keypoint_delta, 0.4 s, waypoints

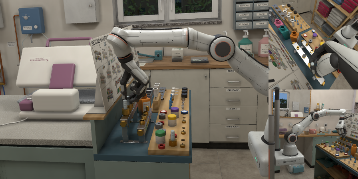R -50 397 1401, -38 92 12, 90 34 28, 9, tips 15 52 175, 33 78 176, 10 86 178, -15 61 79, -31 60 72. Base. Camera 1435, -1 25 97, 100 5 0

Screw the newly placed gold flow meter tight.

R494498523518508432505506477t500494500i500506500m500505500r501500500l500499501 B500500500
